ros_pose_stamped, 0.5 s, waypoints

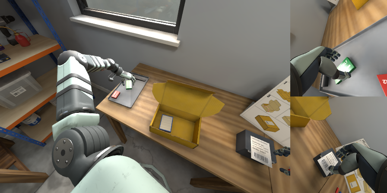R 458 -311 170, 18 9 -98, 88 42 21, 40, tips 12 13 104, 17 66 105, 3 65 105, -11 66 102. L 495 497 45, 2 1 -100, -69 72 -1, 59, tips 13 -4 104, 17 -75 106, 3 -76 105, -10 -76 102. Base. Head 37 52. Camera 113 46 624, 49 38 -78, 61 -79 0
right_pose: {position: {x: 0.4575, y: -0.3110, z: 0.1695}, orientation: {x: 0.530, y: 0.841, z: 0.089, w: 0.053}}
right_gripper: {position: 0.0395}
right_thumb: {thumb_x: 0.0122, thumb_y: 0.0134, thumb_z: 0.1042}
right_index: {index_x: 0.0175, index_y: 0.0657, index_z: 0.1053}
right_middle: {middle_x: 0.0035, middle_y: 0.0654, middle_z: 0.1053}
right_ring: {ring_x: -0.0109, ring_y: 0.0662, ring_z: 0.1016}
left_pose: {position: {x: 0.4953, y: 0.4967, z: 0.0450}, orientation: {x: -0.372, y: 0.928, z: 0.000, w: 0.010}}
left_gripper: {position: 0.0593}
left_thumb: {thumb_x: 0.0127, thumb_y: -0.0036, thumb_z: 0.1045}
left_index: {index_x: 0.0173, index_y: -0.0753, index_z: 0.1055}
left_middle: {middle_x: 0.0030, middle_y: -0.0757, middle_z: 0.1054}
left_ring: {ring_x: -0.0104, ring_y: -0.0759, ring_z: 0.1018}
base: {forward: 0.0000, left: 0.0000, turn_left: 0.000}
head: {pan: 0.653, tilt: 0.900}

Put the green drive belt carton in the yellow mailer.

right_pose: {position: {x: 0.4577, y: -0.3106, z: 0.1696}, orientation: {x: 0.530, y: 0.841, z: 0.089, w: 0.053}}
right_thumb: {thumb_x: 0.0123, thumb_y: 0.0133, thumb_z: 0.1042}
right_index: {index_x: 0.0176, index_y: 0.0654, index_z: 0.1054}
right_middle: {middle_x: 0.0035, middle_y: 0.0655, middle_z: 0.1052}
right_ring: {ring_x: -0.0108, ring_y: 0.0659, ring_z: 0.1017}
left_pose: {position: {x: 0.4936, y: 0.4972, z: 0.0176}, orientation: {x: -0.372, y: 0.928, z: 0.000, w: 0.011}}
left_gripper: {position: 0.0591}
left_thumb: {thumb_x: 0.0129, thumb_y: -0.0033, thumb_z: 0.1045}
left_index: {index_x: 0.0174, index_y: -0.0755, index_z: 0.1055}
left_middle: {middle_x: 0.0030, middle_y: -0.0760, middle_z: 0.1054}
left_ring: {ring_x: -0.0104, ring_y: -0.0757, ring_z: 0.1018}
base: {forward: -0.0001, left: -0.0002, turn_left: 0.000}
